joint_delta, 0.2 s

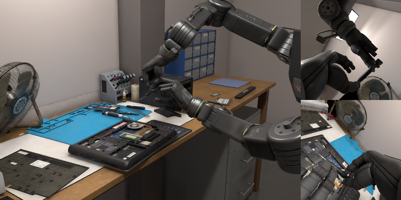R joints 121 34 -121 100 76 -75 96, 579 -174 187, -1 1 -100, 87 -50 -1, 5, tips 13 26 105, 20 44 105, 5 43 105, -8 36 47, -18 35 43. L joints 64 17 -91 97 -60 -59 114, 574 -114 188, 85 -49 -20, -18 10 -98, 29, tips 12 -19 105, 20 -60 105, 5 -60 105, -8 -34 56, -18 -33 50. Torso joints 597. Camera 730 846 450, -14 -95 -28, -99 14 0

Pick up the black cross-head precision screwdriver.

R500500500500500500500495t502519493i498491496m500493496r500500500l500500500 L500501500501500500501500t500500500i500499500m500500500r500500500l500499500
